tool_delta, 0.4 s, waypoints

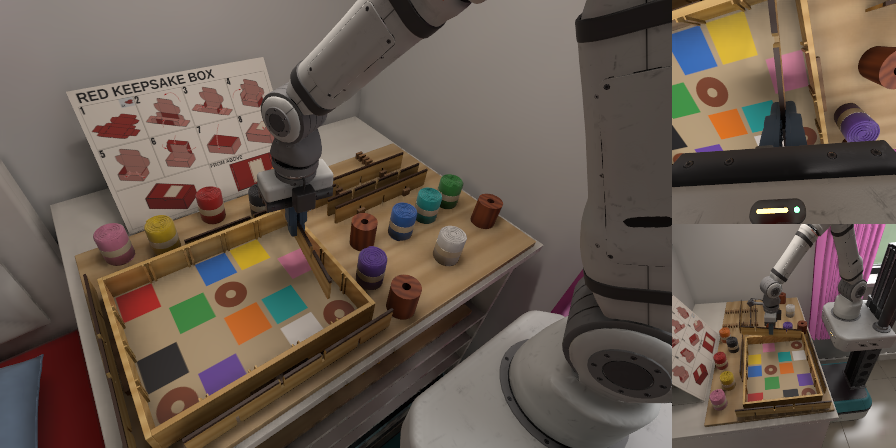R -47 454 475, -2 100 4, 90 0 43, 4. Base. Camera 593, 3 68 73, 100 -5 0

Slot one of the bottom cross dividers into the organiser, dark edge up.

R477479519501500481496 B500500500
